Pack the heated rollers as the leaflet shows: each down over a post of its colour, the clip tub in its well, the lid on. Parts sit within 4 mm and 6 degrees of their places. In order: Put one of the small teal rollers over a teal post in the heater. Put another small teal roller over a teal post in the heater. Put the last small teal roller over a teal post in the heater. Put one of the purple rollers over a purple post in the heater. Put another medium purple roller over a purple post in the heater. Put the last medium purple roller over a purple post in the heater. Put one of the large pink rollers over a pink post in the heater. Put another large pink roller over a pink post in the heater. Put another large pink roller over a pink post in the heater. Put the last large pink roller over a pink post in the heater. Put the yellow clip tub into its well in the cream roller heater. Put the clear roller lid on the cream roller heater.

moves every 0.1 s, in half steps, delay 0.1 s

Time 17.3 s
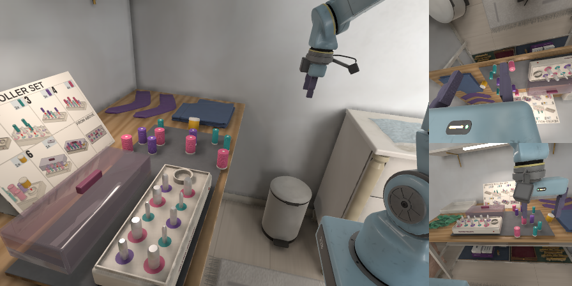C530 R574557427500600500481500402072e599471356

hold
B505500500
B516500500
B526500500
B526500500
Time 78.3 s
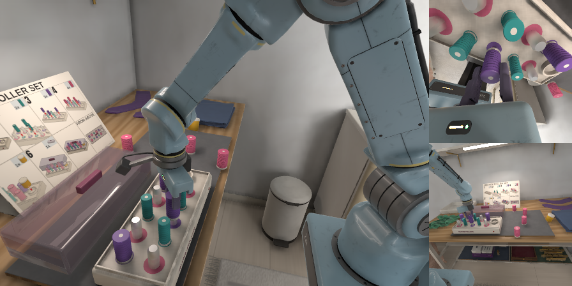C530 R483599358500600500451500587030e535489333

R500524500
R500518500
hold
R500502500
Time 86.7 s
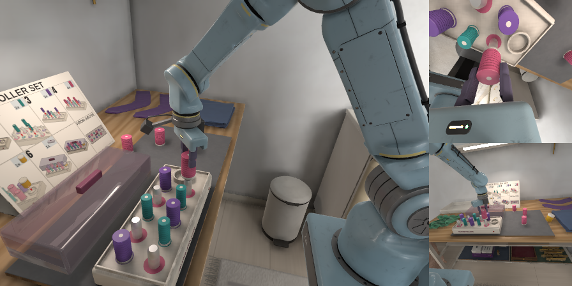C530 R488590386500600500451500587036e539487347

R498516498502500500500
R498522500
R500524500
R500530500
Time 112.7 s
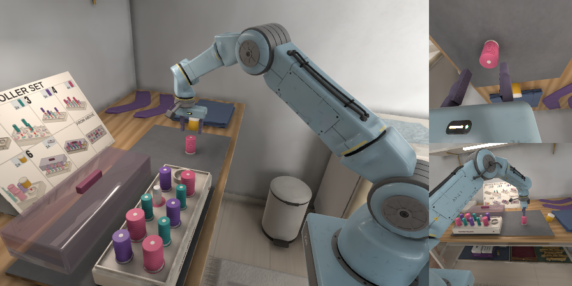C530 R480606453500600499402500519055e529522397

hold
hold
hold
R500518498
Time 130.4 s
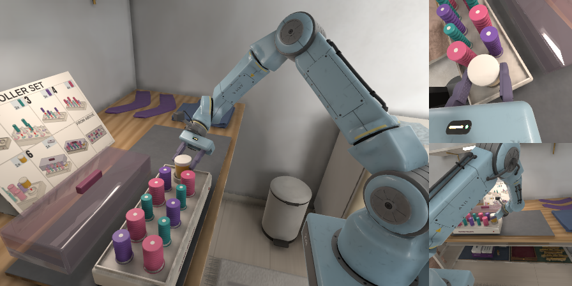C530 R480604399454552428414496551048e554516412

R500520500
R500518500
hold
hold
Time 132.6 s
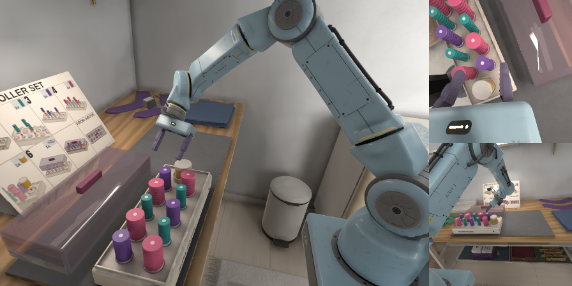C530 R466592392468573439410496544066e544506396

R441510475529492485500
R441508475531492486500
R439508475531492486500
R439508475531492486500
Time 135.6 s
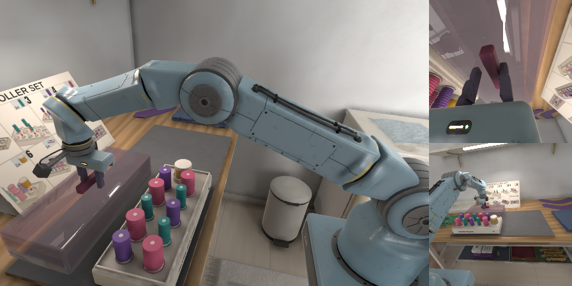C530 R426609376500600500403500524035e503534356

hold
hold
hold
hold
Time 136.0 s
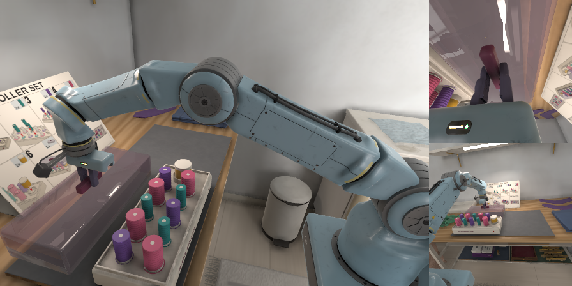C530 R426609376500600500403500524018e503534356

hold
R500480500
R500456500
R500434500
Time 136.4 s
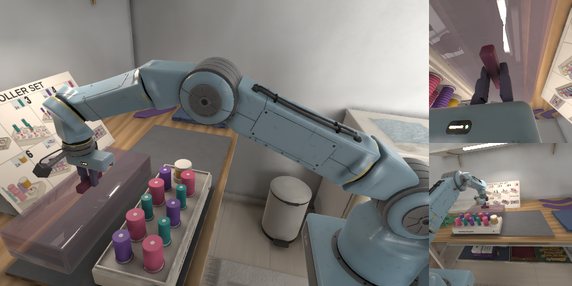C530 R426608376500600500403500524017e503534356

R500424500
R500420500
R500420500
R502422500
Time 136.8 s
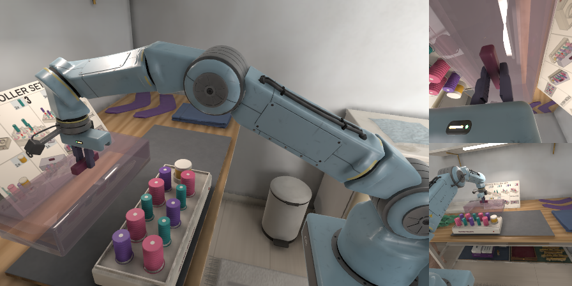C530 R426592376500600500403500523017e505529356

R508424498
R528436493500498500500
R551456487
R569476483e562404489
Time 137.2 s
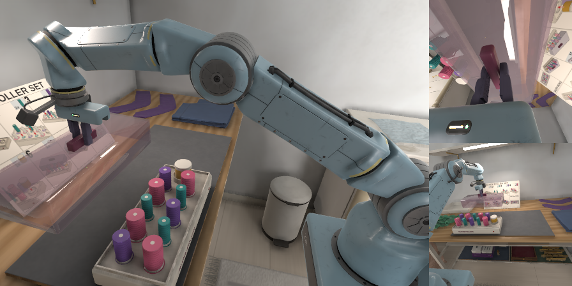C530 R429577376500600500403500523017e508522355

R579490480500498498500
R583498482
R583498480500498500500
R583498480500498500500
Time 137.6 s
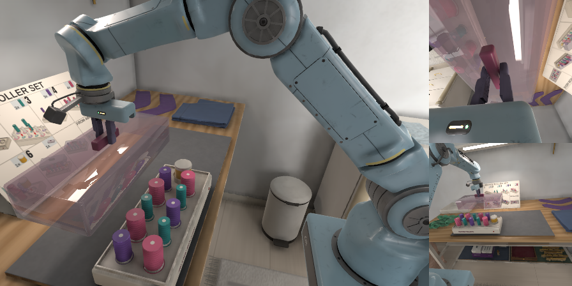C530 R445574372500600500402500522017e522502352

R583498480
R583498482500498498500
R581500482
R573512482498498498500
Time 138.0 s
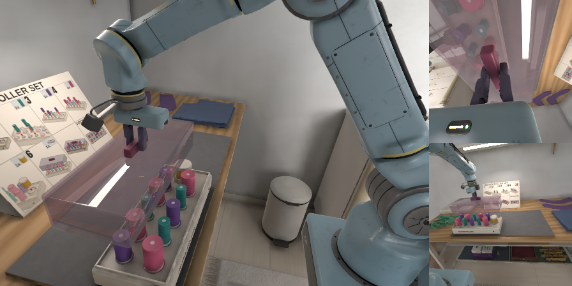C530 R463574367500600500402499520017e536489348

R559528485
R538542492
R516548497
R504552500
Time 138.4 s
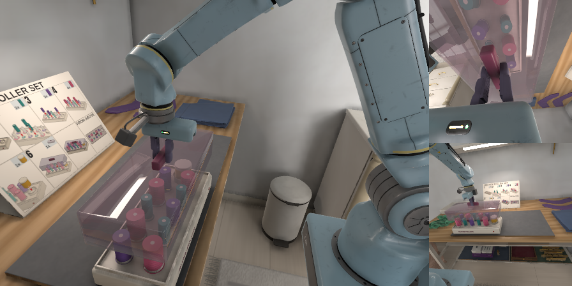C530 R476580364500600500402500519017e543484347

R500550500
R500536500
R500524500
hold
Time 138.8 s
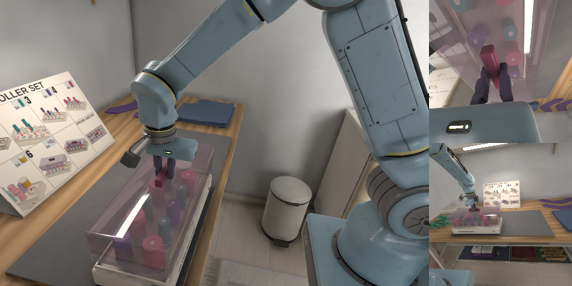C530 R477590364500600500402500519017e538487348

R500502500
hold
hold
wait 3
R500504496
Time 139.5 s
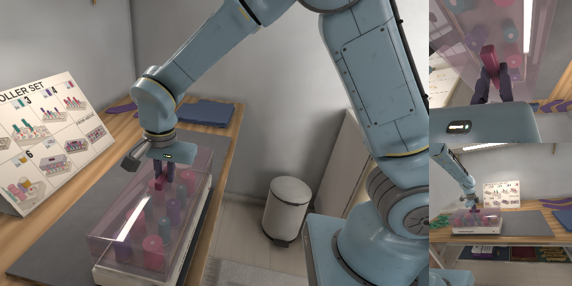C530 R477592364500600500402500519017e538488348

R500510494502500502500
R498514496
R500514498
R500512500
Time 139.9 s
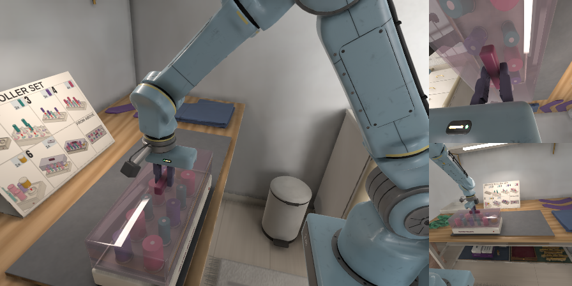C530 R476595364499600501402499519017e537489347

R500510500
hold
hold
hold
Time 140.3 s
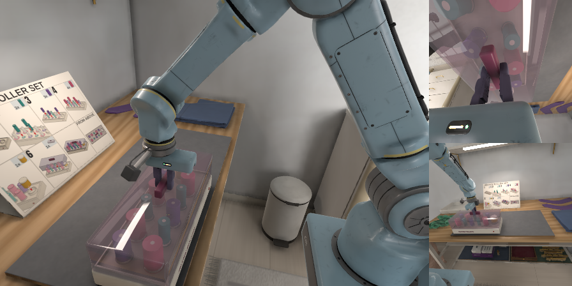C530 R476597364500600500402500519017e535490348

R500500500500500500518
hold
hold
hold
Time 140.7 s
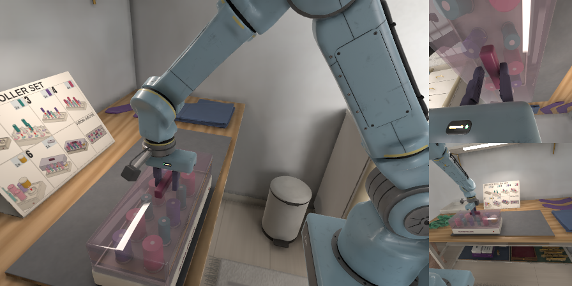C530 R476596364500600500402500519035e535490348

hold
hold
R496478500500500500537
R496454500
R512434497
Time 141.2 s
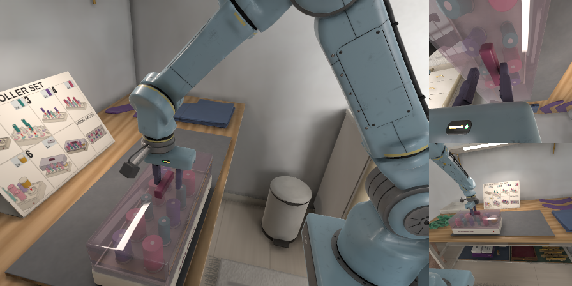C530 R476595364500600500402500519039e536489347

R530424495
R544428490
R550442490
R540460492
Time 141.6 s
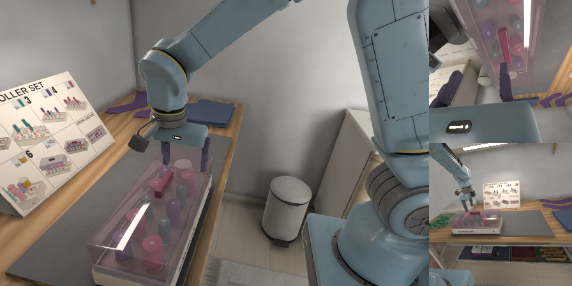C530 R482579363499600500402499519072e547482345

R526474495
R512488497
hold
hold
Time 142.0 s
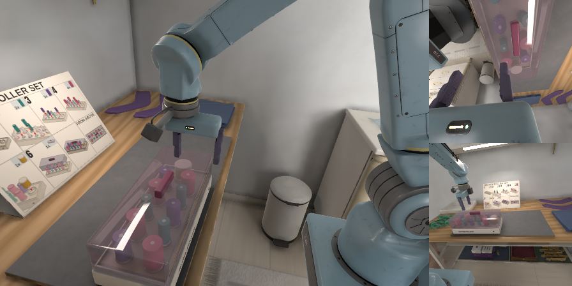C530 R488573361499600500402499519072e555478344

hold
hold
hold
hold
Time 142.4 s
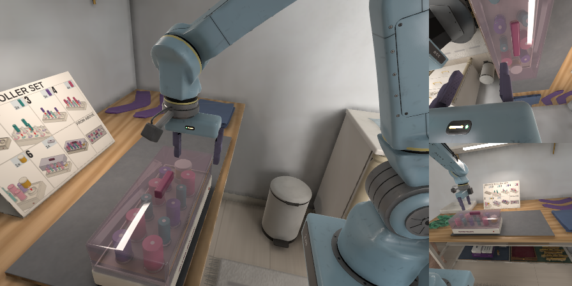C530 R488573361500600500402500519072e555478344

hold
hold
hold
hold
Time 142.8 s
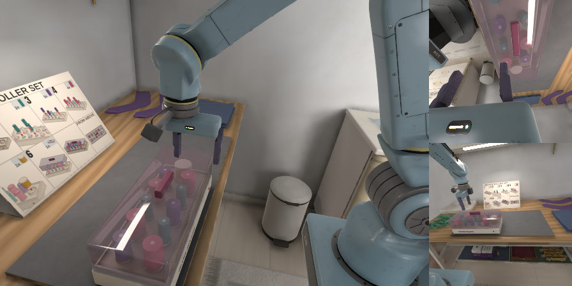C530 R488573361500600500402500519072e555478344

done
